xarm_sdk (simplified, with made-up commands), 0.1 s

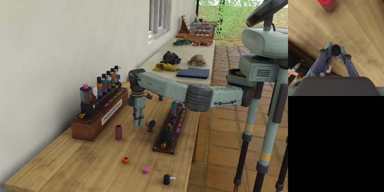R 718 32 858, 0 0 -100, 61 -79 0, 22. Base. Camera 559 1189 1459, 10 -93 -36, -99 -12 2
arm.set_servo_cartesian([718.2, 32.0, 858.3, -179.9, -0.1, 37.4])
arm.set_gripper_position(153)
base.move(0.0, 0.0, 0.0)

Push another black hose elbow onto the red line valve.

arm.set_servo_cartesian([709.4, 27.5, 894.2, -179.9, -0.1, 28.1])
arm.set_gripper_position(81)
base.move(0.0, 0.2, 0.0)
